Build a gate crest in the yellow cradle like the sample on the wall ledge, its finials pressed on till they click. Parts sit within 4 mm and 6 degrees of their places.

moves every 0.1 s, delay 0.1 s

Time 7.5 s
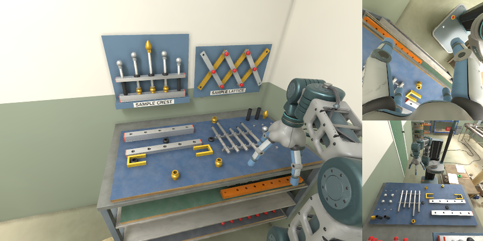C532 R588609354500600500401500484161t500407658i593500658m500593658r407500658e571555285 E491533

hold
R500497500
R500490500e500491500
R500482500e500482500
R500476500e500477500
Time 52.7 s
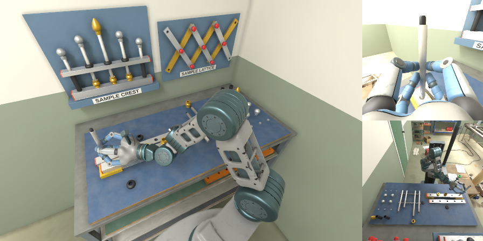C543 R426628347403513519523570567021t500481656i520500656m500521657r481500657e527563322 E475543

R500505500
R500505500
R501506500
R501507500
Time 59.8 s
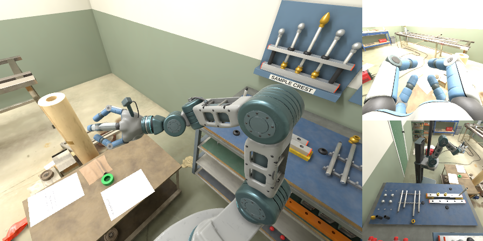C543 R434597345401513504512570570040t500471657i530500657m500530657r470500657e548553312 E475543

B483498570
B484498566
B484498562
B485498558
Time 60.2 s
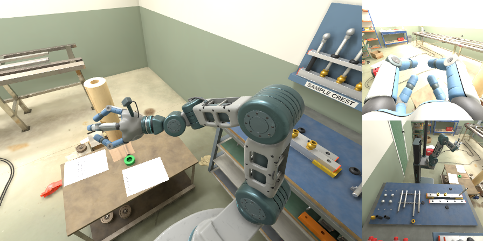C543 R434597345401513504512570570040t500471657i530500657m500530657r470500657e548553312 E475543

B487498553
B488499548
B490499543
R501500500 B491499539
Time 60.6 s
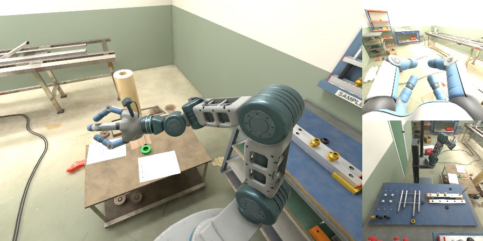C543 R434597345401513504512570570040t500471657i530500657m500530657r470500657e548553312 E475543

B492499534
R500500501 B493499528
B495499521
R500500501 B497499516
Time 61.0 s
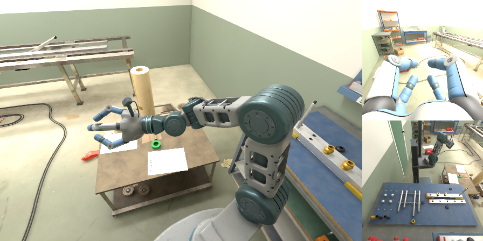C543 R434597345401512504512570570040t500471657i530500657m500530657r470500657e547553312 E475543

R501500501 B498499510
B499499504
B498499495
B495499485
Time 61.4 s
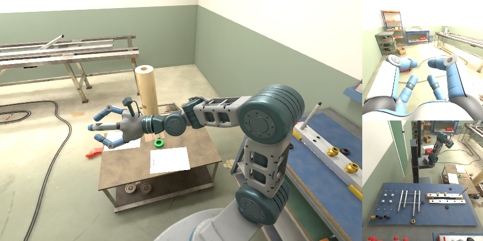C543 R434597345401513504512570570040t500471657i530500657m500530657r470500657e547553311 E475543

B492499473
R501499500 B489499461
B485500452
B482500443
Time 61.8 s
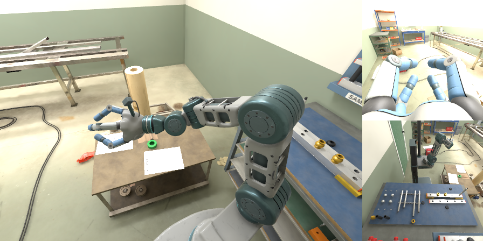C543 R434597345401513504512570570040t500471657i530500657m500530657r470500657e546553312 E475543

B480500433
R501500500 B478501425
B476501418
R501500500 B474502414
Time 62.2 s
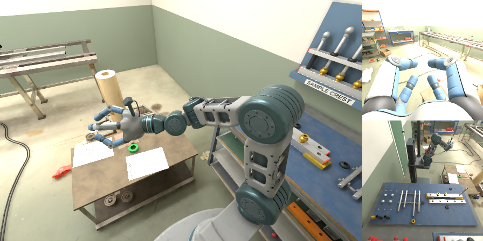C543 R434597345401512504512570570040t500471657i530500657m500530657r470500657e547553311 E475543

B473502410
B472503408
B472503408
B473503410
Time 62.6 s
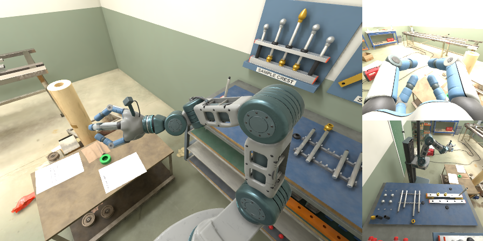C543 R434597345401512504512570570040t500471657i530500657m500530657r470500657e545553313 E475543

B473503413
B474503417
B475503423
B477503430
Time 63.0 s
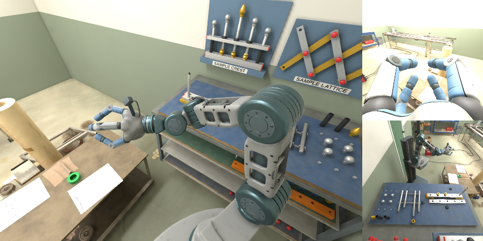C543 R434597346401512504512570570040t500471657i530500657m500530657r470500657e545553313 E475543

R499500500 B480502438
B483502447
B485502457
B488502466
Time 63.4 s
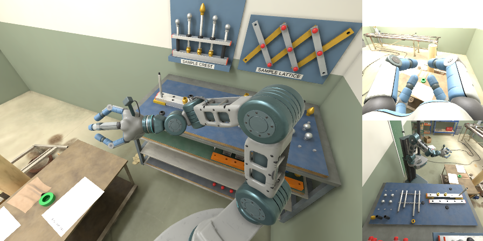C543 R434597345401513504512570570040t500471657i530500657m500530657r470500657e546553313 E475543

R499500499 B491502476
B495501486
R499500499 B498501495
B503501494
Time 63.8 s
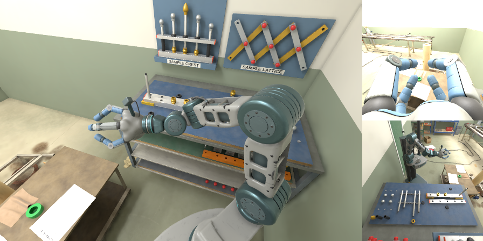C543 R434597345401512504512570570040t500471657i530500657m500530657r470500657e547553312 E475543

B509501484
B515501470
R500501502 B521501457
R501500502 B526500446
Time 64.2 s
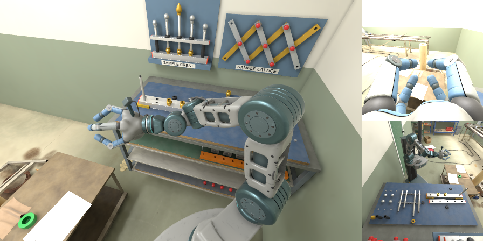C543 R434597345401513505512570570040t500471657i530500657m500530657r470500657e547553311 E475543

B530499436
B534499428
B537498424
B538498419
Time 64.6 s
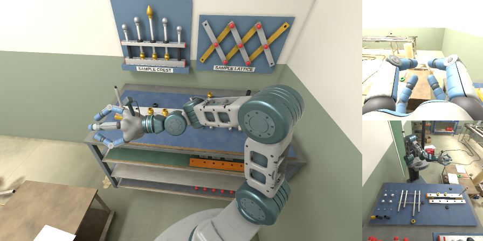C543 R434597345401512504512570570040t500471657i530500657m500530657r470500657e547553310 E475543

B539497416
R501500500 B540497417
B539497420
B537497425
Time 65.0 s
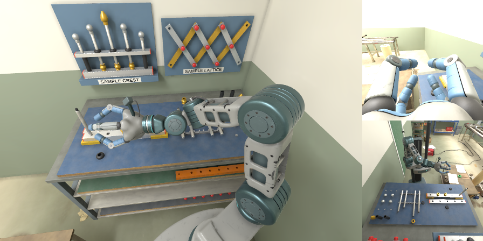C543 R434597345401513504512570570040t500471657i530500657m500530657r470500657e547553311 E475543

B534497430
B530498439
B526498449
B521498459
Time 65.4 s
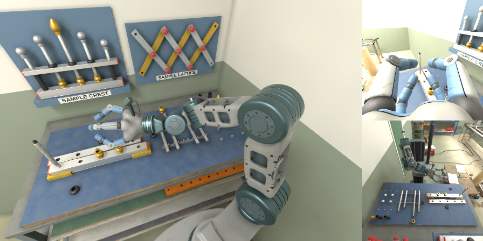C543 R434597345401513504512570570040t500471657i530500657m500530657r470500657e547553312 E475543

R500499499 B515499470
B509499483
R499500497
hold
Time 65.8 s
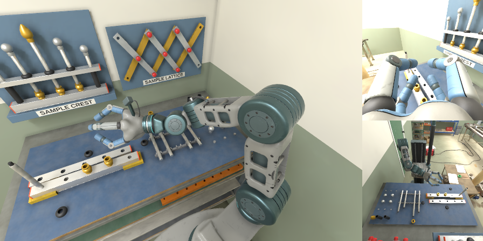C543 R434597345401513504512570570040t500471657i530500657m500530657r470500657e547553311 E475543

hold
hold
hold
B500500500 E503500
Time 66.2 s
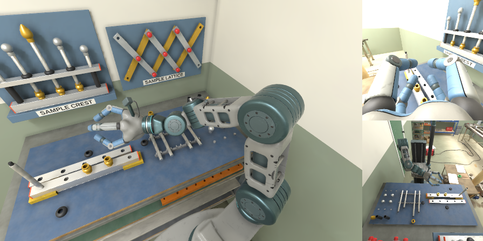C543 R434597345401512504512570570040t500471657i530500657m500530657r470500657e547553312 E475543

E520500
E548500
E571500
E577500
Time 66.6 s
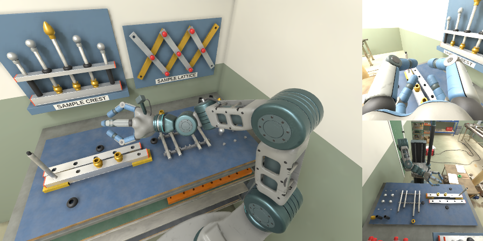C543 R448597352402512516520570568040t500471657i530500657m500530657r470500657e556553306 E482543

E560500
hold
hold
hold
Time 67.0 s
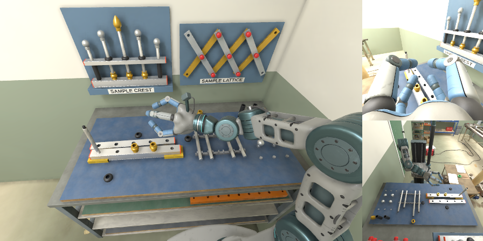C543 R480597362409513539536570561040t500471657i530500657m500530657r470500657e574553290 E496543

hold
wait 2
R500500501t500497500i502500500m500502500r498500500
R501500505499500499500t500496500i504500500m500504500r496500500
R503502510498500497500
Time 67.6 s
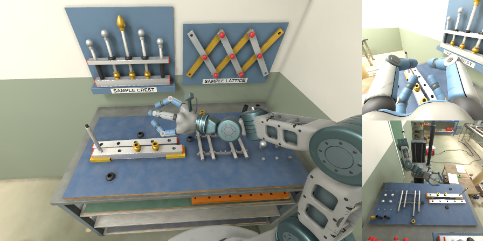C543 R481597362409513540537570561042t500470657i530500657m500531657r470500657e574553290 E496543

R507508519497499494500
R511515527495499491500
R516521535492500487500
R521524539490502483500
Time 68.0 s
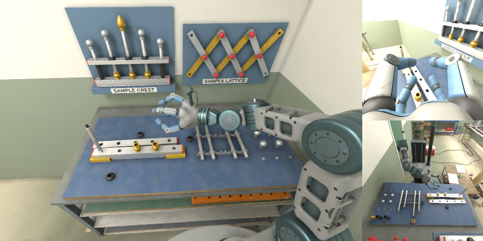C543 R484602371411524538543570557048t500467657i534500657m500534657r467500657e574554295 E496543

R526526539488504480500
R529527539486506479500
R531527538485509478500
R532527537485512478500
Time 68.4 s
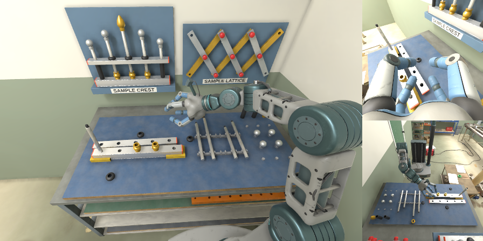C543 R496614388424555535565563541048t500467657i534500657m500534657r466500657e572556304 E496543

R532526536485516479500
R533526536485518479500
R533526536486520481500
R533527536486521483500
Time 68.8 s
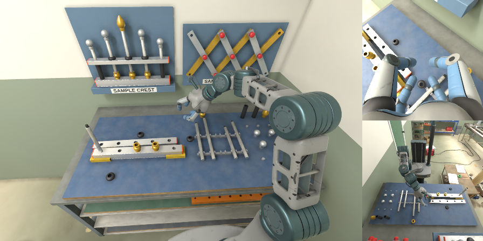C543 R511626403453582534588546511048t500467657i534500657m500534657r466500657e567558315 E496543

R534527536486522485500
R533526538487521486500e481522541
R531526539488520488500e481526544
R528525539490518490500e481530546
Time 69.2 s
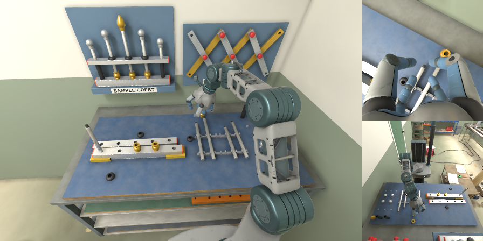C543 R526637419481595526593526476048t500467657i534500657m500534657r466500657e560564331 E496543

R521522536492515492500
R515518531494511494500
R509514522497506497500
R504511514
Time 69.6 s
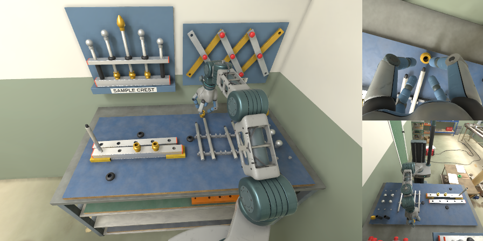C543 R535645432494598516588513455048t500467657i534500657m500534657r466500657e553577349 E496543

R502506507
R500502503501500499500
hold
R499500500
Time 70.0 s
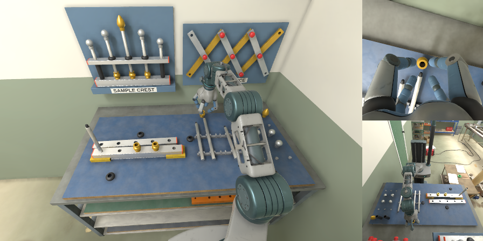C543 R536648435495599516588512454048t500467657i534500657m500534657r466500657e551581353 E496543

hold
R500505501
R499512502
R498519503
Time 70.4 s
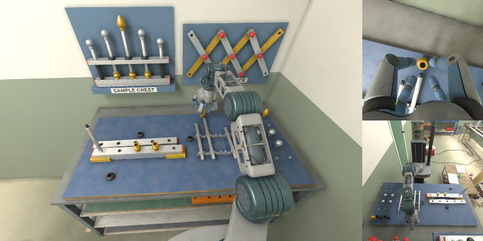C543 R535649435495598517588512455048t500467657i534500657m500534657r466500657e551581353 E496543

R498522504
R498520503
R499514503
R499507501
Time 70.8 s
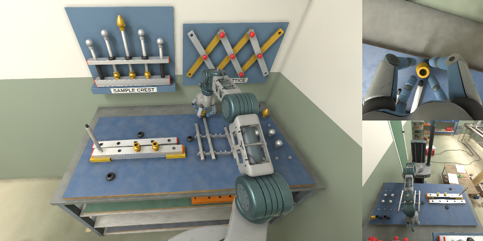C543 R535658436495599516588512454048t500467657i534500657m500534657r466500657e550584355 E496543

hold
R500500500
hold
Rt500504500i496500500m500496500r504500500
hold
